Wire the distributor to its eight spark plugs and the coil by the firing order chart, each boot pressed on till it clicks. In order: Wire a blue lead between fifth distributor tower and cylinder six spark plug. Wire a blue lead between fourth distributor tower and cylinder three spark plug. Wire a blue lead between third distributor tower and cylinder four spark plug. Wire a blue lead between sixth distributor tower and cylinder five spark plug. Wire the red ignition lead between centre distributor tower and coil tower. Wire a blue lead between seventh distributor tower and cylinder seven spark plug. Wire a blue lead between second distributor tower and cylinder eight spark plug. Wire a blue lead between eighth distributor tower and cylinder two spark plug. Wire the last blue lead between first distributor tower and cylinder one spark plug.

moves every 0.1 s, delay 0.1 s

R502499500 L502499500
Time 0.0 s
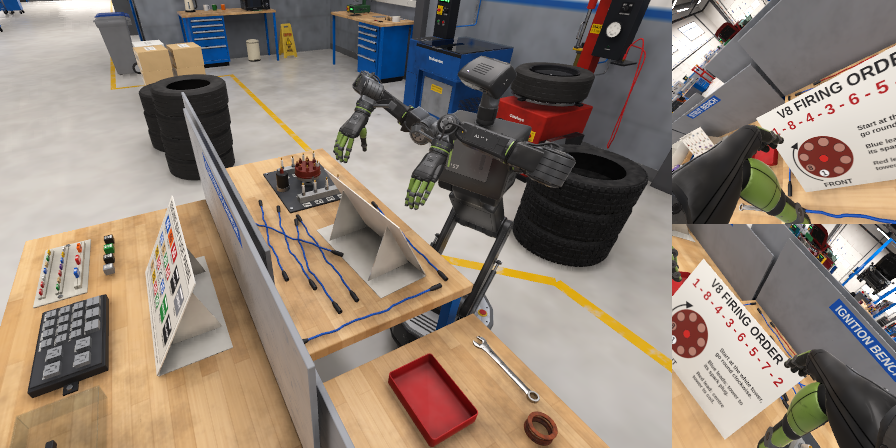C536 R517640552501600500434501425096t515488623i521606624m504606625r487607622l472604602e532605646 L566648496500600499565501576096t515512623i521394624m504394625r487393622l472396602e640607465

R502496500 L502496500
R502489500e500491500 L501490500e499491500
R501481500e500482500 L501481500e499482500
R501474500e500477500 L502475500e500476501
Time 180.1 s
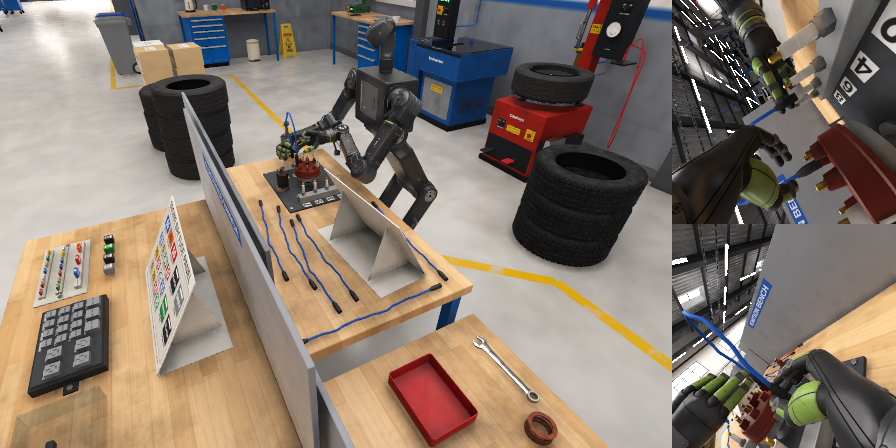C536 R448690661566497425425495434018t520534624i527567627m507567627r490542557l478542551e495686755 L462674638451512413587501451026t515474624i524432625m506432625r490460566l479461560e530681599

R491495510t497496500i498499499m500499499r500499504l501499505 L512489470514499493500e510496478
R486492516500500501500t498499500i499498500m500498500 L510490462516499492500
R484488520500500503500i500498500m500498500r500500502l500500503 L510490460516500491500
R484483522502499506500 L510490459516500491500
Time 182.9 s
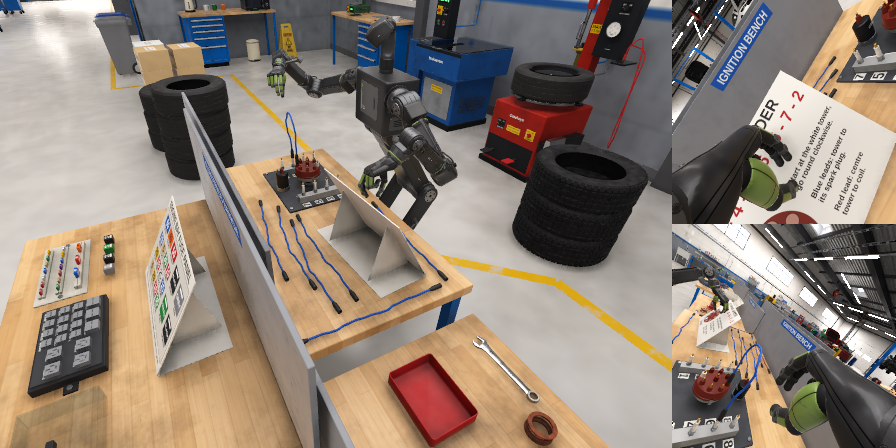C536 R436628691507589455490456411026t515526624i524567625m506567625r490541566l479539559e472644775 L534662522493598479599509509026t515474624i523432625m506432625r490460566l479461560e605665568

R501491503501499506500 L536499459506490499500
R501495502 L535499459506490499500
L534498460506490499500
L531498465506491499500
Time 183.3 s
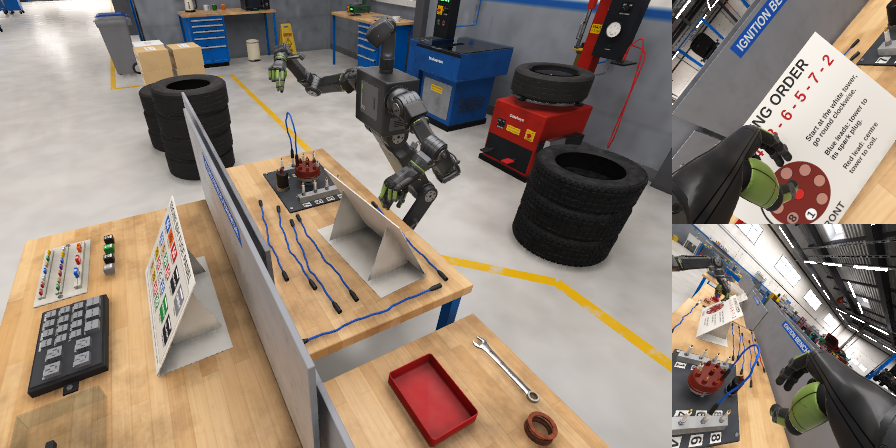C536 R436624692498590457496457410026t515526624i524567625m506567625r490541566l479539559e471642775 L549662505496599489597507524026t515474624i523432625m506432625r490460566l479461560e605660565

R500499501500500500500 L526498471504493499500
L518498480502495499500
L512498487501496499500
R501500502 L506499494
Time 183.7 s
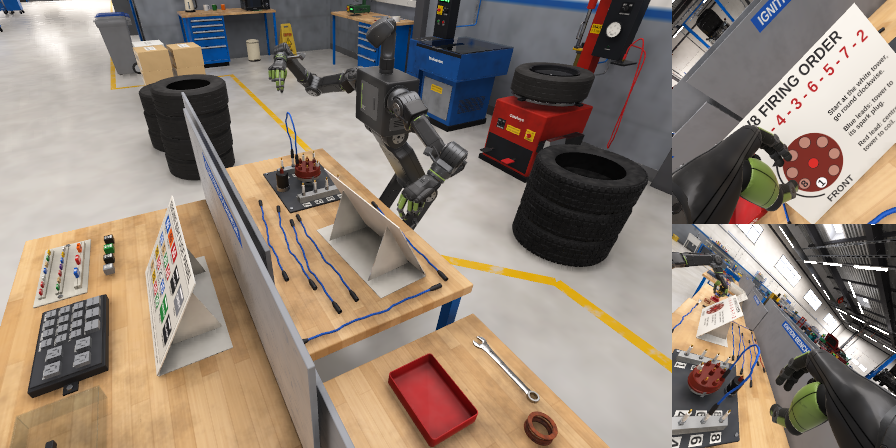C536 R436624692498590457496457410026t515526624i524567625m506567625r490541566l479539559e471642775 L560662492497600496594504535026t515474624i523432625m506432625r490460566l479461560e605653560

L503499499
L501499501500500500500
hold
L500498501
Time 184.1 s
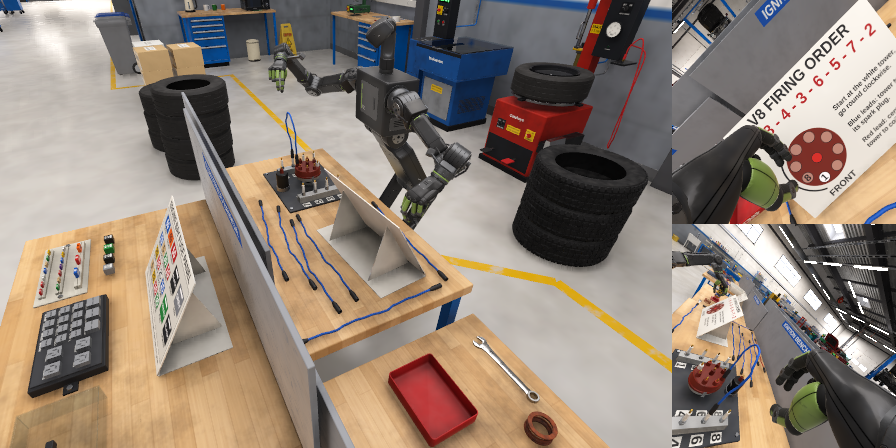C536 R436624692498590457496457410026t515526624i524567625m506567625r490541566l479539559e471642775 L562662490498600496593504536026t515474624i523432625m506432625r490460566l479461560e605651560

hold
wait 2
R500499503
R499500504 L500498503
hold
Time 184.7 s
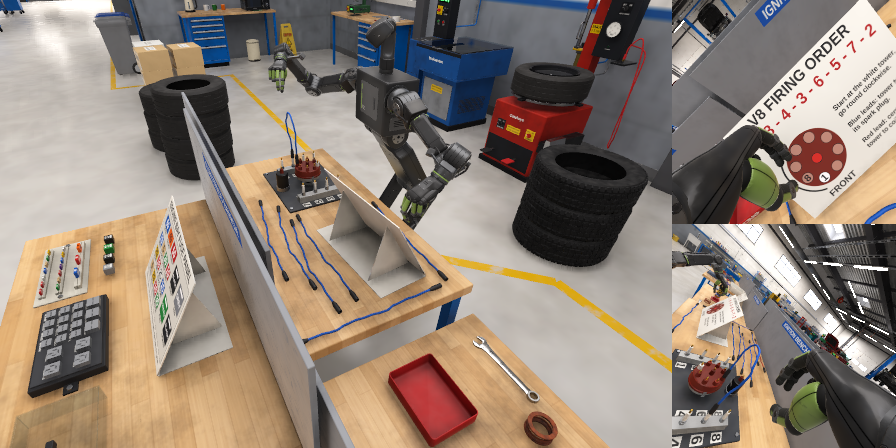C536 R436624692498590457496457410026t515526624i524567625m506567625r490541566l479539559e471642775 L562662490498600496593503536026t515474624i523432625m506432625r490460566l479461560e605651560

L500499502
hold
hold
B499501501
B492509503
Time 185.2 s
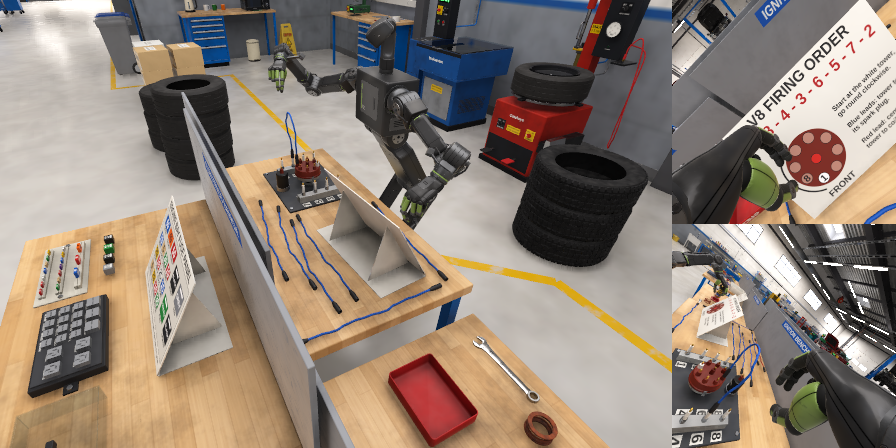C536 R436624693498590457496457410026t515526624i524567625m506567625r490541566l479539559e471642775 L562662490498600496593503536026t515474624i523432625m506432625r490460566l479461560e605651560

B482521508
R506497499 B472532512
B468537514
B470535513
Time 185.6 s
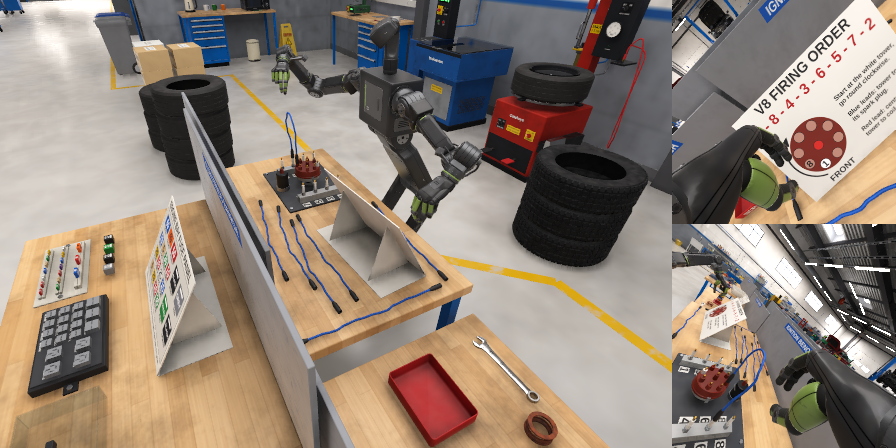C536 R443625687500590456497456410026t515526624i524567625m506567625r490541566l479539559e478642769 L573661487498600496592503538026t515474624i523432625m506432625r490460566l479461560e617652557

B477527510
B488514505
hold
hold
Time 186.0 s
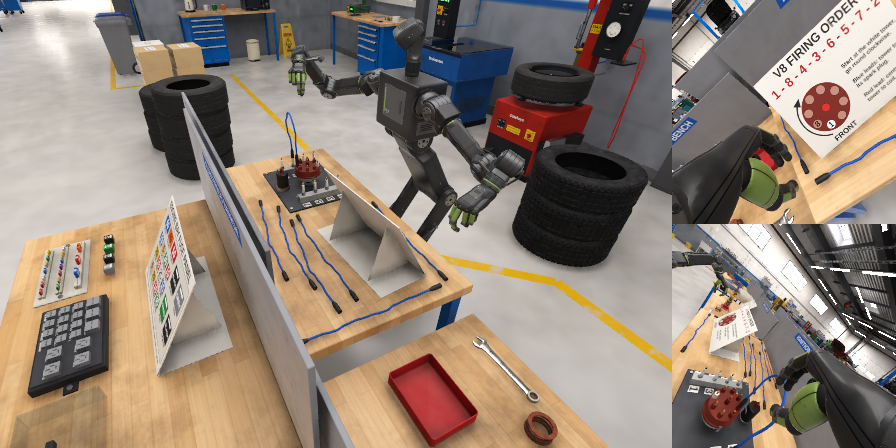C536 R461623674500590457501457410026t515526624i524567625m506567625r490541566l479539559e490642760 L597662479497600497591504541026t515474624i523432625m506432625r490460566l479461560e635652551

hold
hold
hold
hold
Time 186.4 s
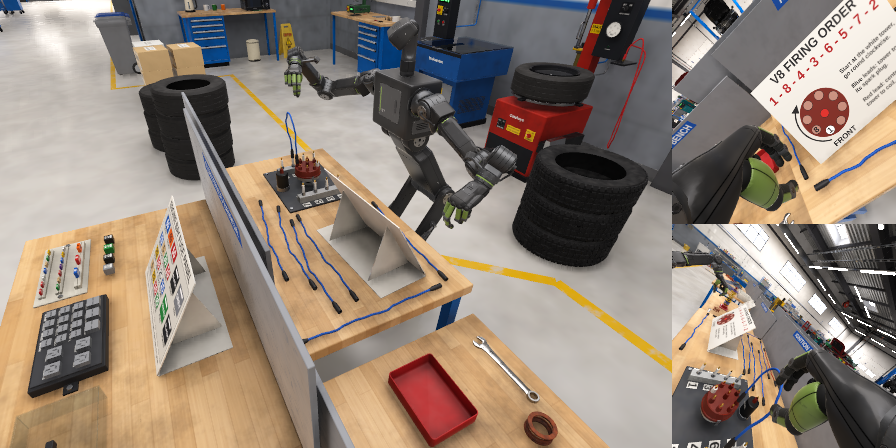C536 R456625677501590457500457410026t515526624i524567625m506567625r490541566l479539559e489642760 L592661481498600496591503541026t515474624i523432625m506432625r490460566l479461560e634651552

hold
hold
hold
L493507492503500499500
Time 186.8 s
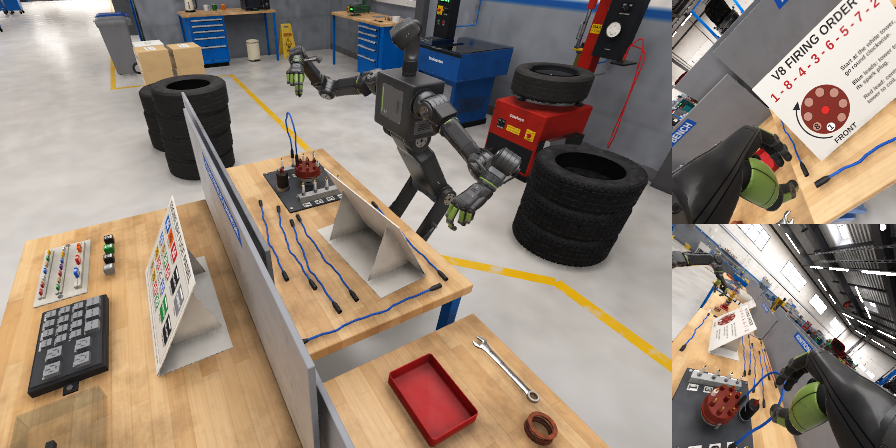C536 R458624676500590457500457410026t515526624i524567625m506567625r490541566l479539559e489642760 L594662480498600496591504541026t515474624i523432625m506432625r490460566l479461560e634651552

L488515482507500497500
L488517481507499497500
L491515484506499498500
L491514486505500498500
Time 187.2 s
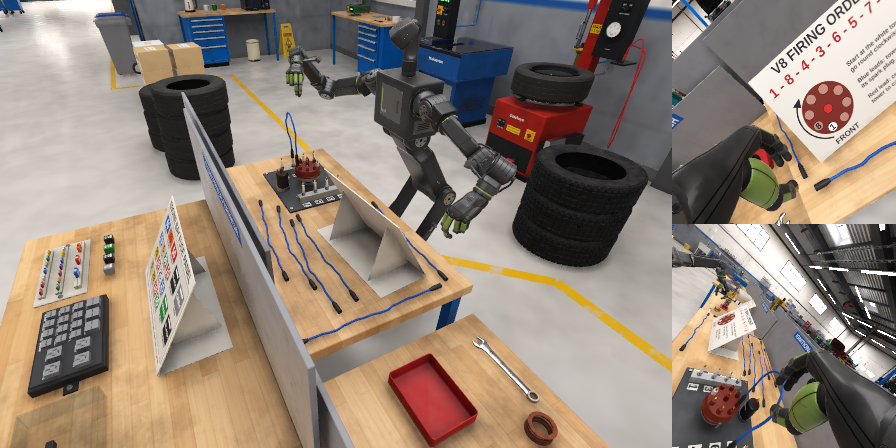C536 R458624676500590457500457410026t515526624i524567625m506567625r490541566l479539559e489642760 L591666476501600503591498541026t515474624i523432625m506432625r490460566l479461560e631645547

R501499502 L492513488504500498500e482485489
L496521493
L499528499
L505528507498500500500
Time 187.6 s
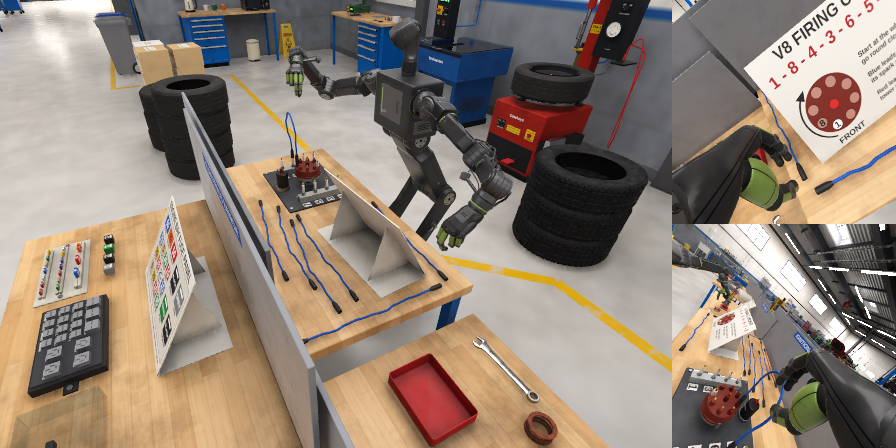C536 R458624676500590457500457410026t515526624i524567625m506567625r490541566l479539559e489642760 L587675470503599511591492541026t515474624i523432625m506432625r490460566l479461560e625639543

L510523514495500501500
L513520518494500502500
L514522519493500503500
L514528520493500503500
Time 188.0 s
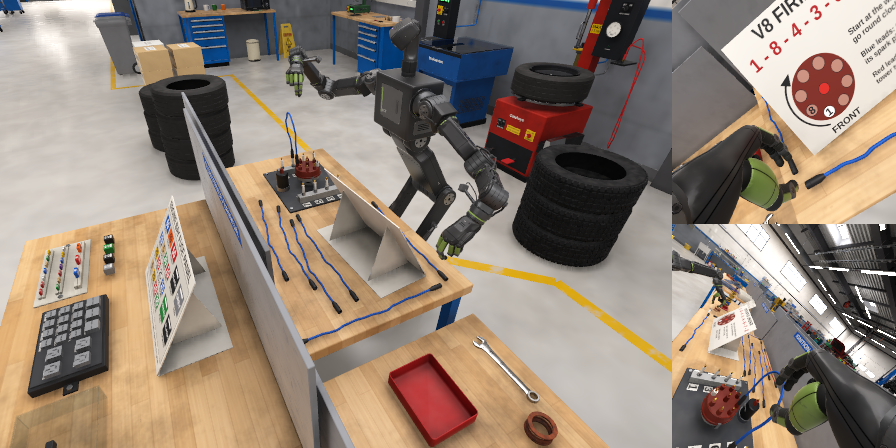C536 R458624676501590457500457410026t515526624i524567625m506567625r490541566l479539559e489642760 L590686474502600506591496541026t515474624i523432625m506432625r490460566l479461560e631650549

L513532517494500503500
L508530511496500502500
L503524506
L501516503
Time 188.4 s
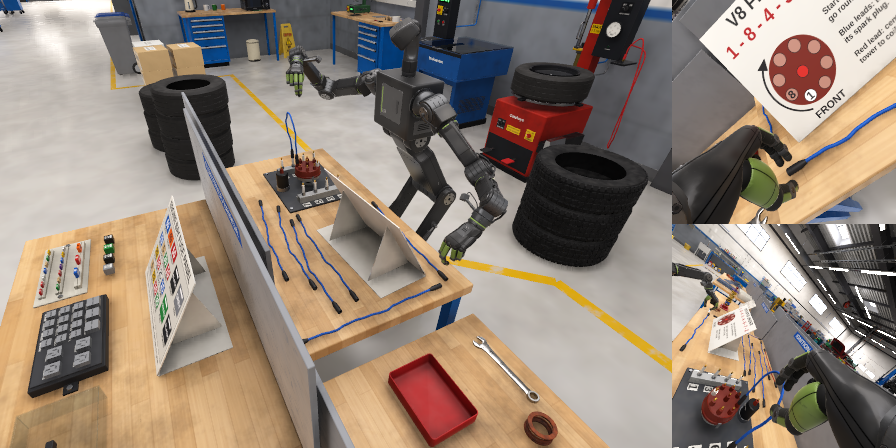C536 R458624676500590457500457410026t515526624i524567625m506567625r490541566l479539559e489642760 L595699480498600497591503541026t515474624i523432625m506432625r490460566l479461560e636663560

L500508501
L500503501
L500500501499500500500
hold
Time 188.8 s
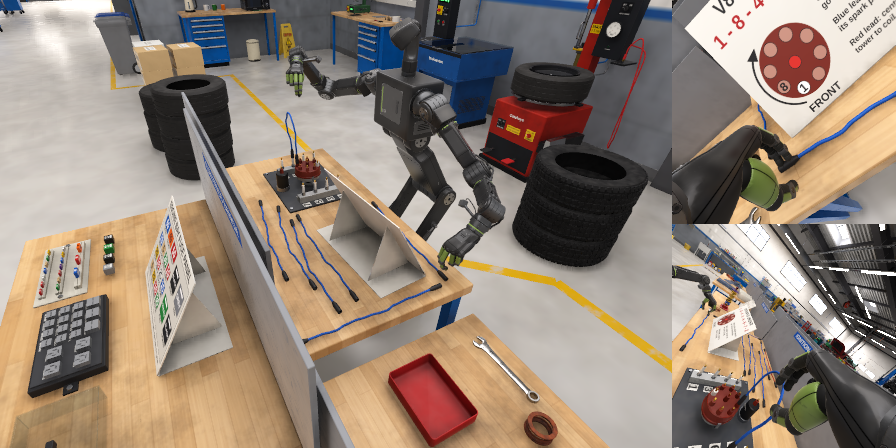C536 R458624676500590457500457410026t515526624i524567625m506567625r490541566l479539559e489642760 L595704480498600497591503541026t515474624i523432625m506432625r490460566l479461560e635665561

hold
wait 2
L500499500
L501498500
L501498500
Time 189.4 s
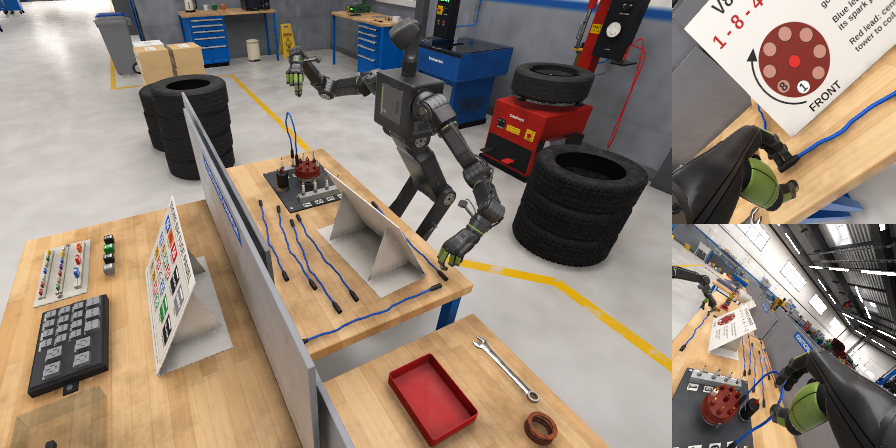C536 R458624676500590457500457410026t515526624i524567625m506567625r490541566l479539559e489642760 L595704480498600496591504541026t515474624i523432625m506432625r490460566l479461560e635665561

hold
hold
hold
L494500499501501499500
L489501496502501499500
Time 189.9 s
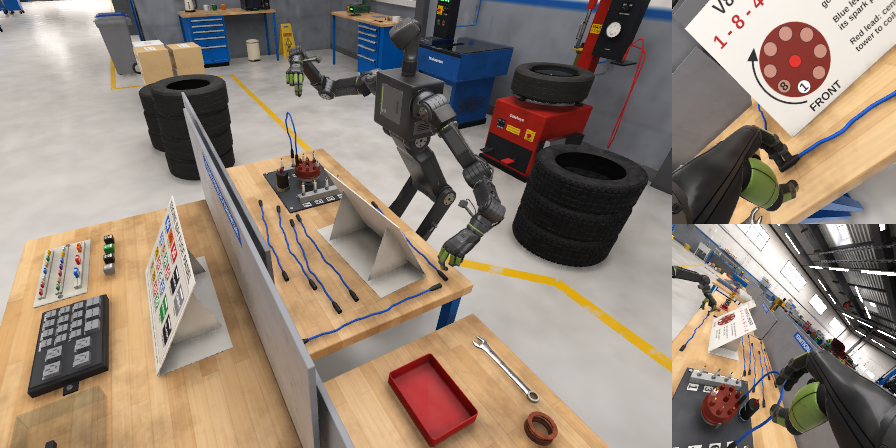C536 R458624676500590457500457410026t515526624i524567625m506567625r490541566l479539559e489642760 L595704480498600496591503541026t515474624i523432625m506432625r490460566l479461560e635665561

L487502494503501498500
L487504494503501498500
L491506497
L495508499500501500500
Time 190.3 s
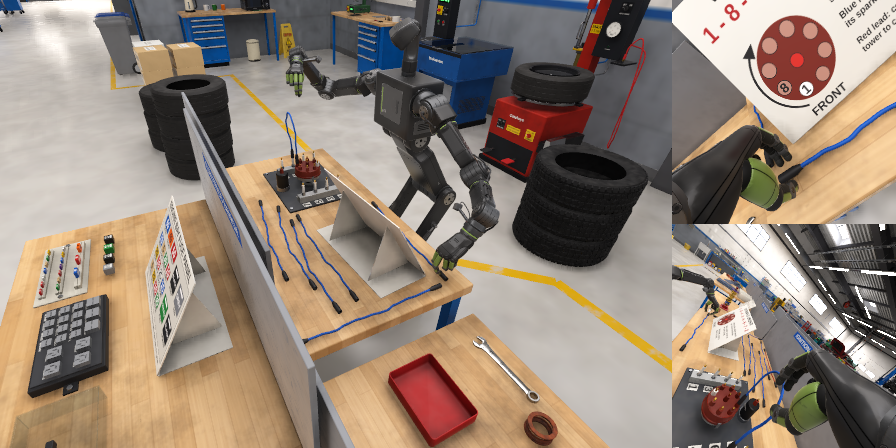C536 R458624676500590457500457410026t515526624i524567625m506567625r490541566l479539559e489642760 L589706477501600500592499540026t515474624i523432625m506432625r490460566l479461560e631662556

L499510501
L500510501500500500500
L501508501
L501505501
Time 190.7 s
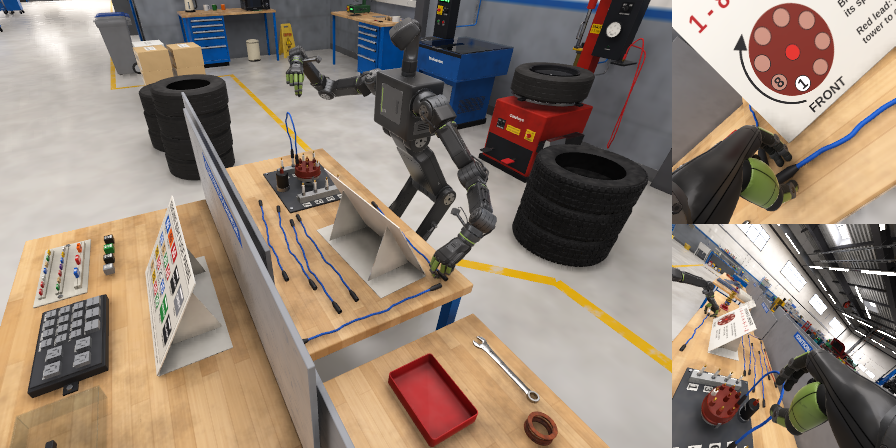C536 R458624676500590457500457410026t515526624i524567625m506567625r490541566l479539559e489642760 L589711477501600501592499539026t515474624i523432625m506432625r490460566l479461560e628663556

hold
hold
hold
Lt500496500i500504500m500504500
hold
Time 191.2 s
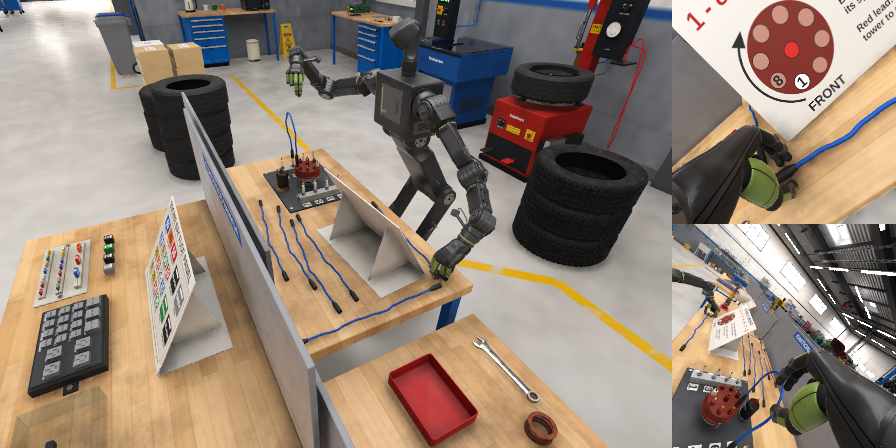C536 R458624676501590457500457410026t515526624i524567625m506567625r490541566l479539559e489642760 L589711477500600500592500539026t515474624i523433625m506433625r490460566l479461560e628664556

Lt500496500i500504500m500505500
Lt500496500i500505500m500504500
Li500505500m500504500
Lt499496500i500505500m500505500
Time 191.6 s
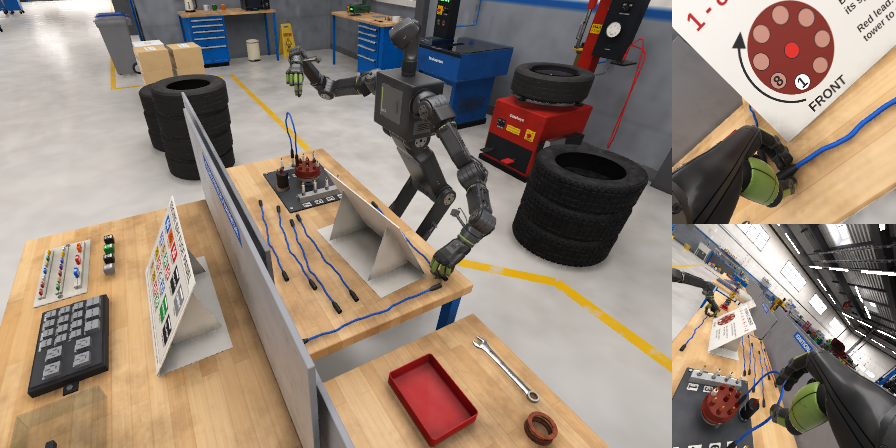C536 R458624676501590457500457410026t515526624i524567625m506567625r490541566l479539559e489642760 L588711477500600500592500539016t516469624i524437626m506439625r490460566l479461560e628664556

L501502502t499501500i500506500m500500501
Li500506500m500499500
Li500506500
Lt500494499i500503499m500503499
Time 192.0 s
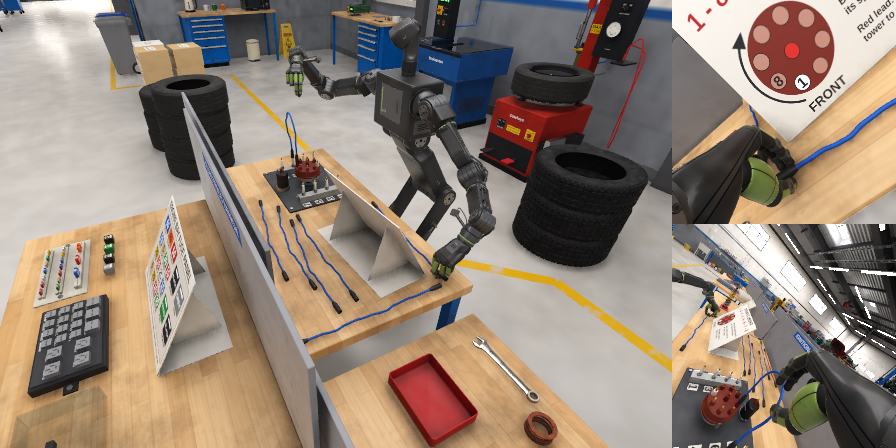C536 R458624676501590457500457410026t515526624i524567625m506567625r490541566l479539559e489642760 L588711477500600500592500539014t515470625i524442626m506439626r490460566l479461560e628664556

Lt501486496i499505497m500507497r500499498l500500498
L502502502t502480493i498508496m499510496r500500497l501500497
Lt502480493i498509496r500500497
Lr500500497l501499497
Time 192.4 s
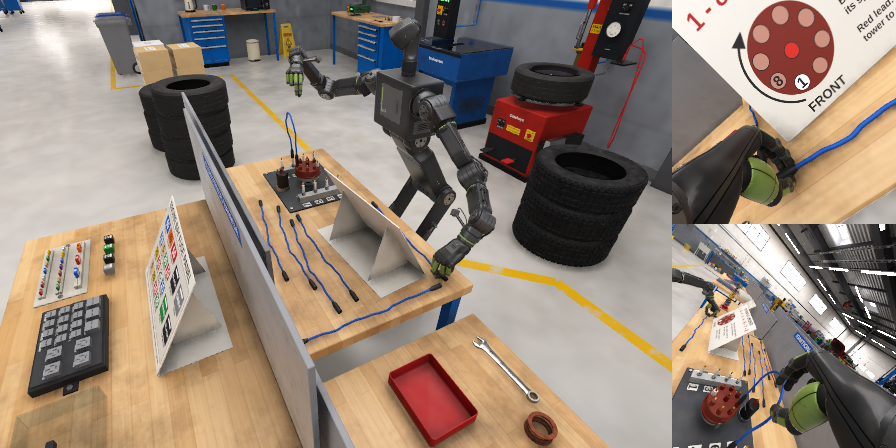C536 R458624676501590457500457410026t515526624i524567625m506567625r490541566l479539559e489642760 L588711477500600500592500539010t515467624i524443625m506441625r490460563l479461557e628664556

Li498510496r500500497
Lr500500497l500500498
Lr500500497l500500498
L501500501
